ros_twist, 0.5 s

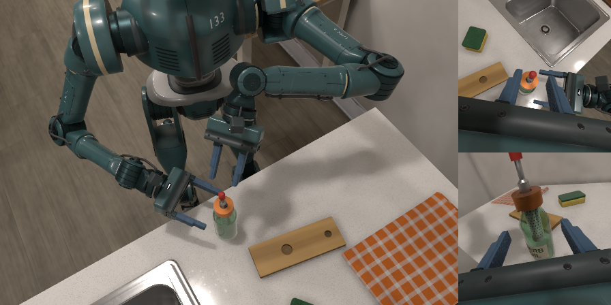R 444 -42 107, 56 81 -18, 82 -57 0, 82. L 446 3 253, 58 -38 -72, -54 -84 1, 40. Base. Camera 867 -47 1041, -52 8 -85, 22 98 -4

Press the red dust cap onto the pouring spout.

right_twist: {linear: {x: -0.059, y: -0.086, z: 0.053}, angular: {x: 0.00, y: 0.00, z: 0.00}}
right_gripper: {position: 0.082}
left_twist: {linear: {x: -0.053, y: 0.035, z: 0.064}, angular: {x: 0.00, y: 0.00, z: 0.00}}
left_gripper: {position: 0.040}
cmd_vel: {linear: {x: 0.000, y: 0.000}, angular: {z: 0.000}}
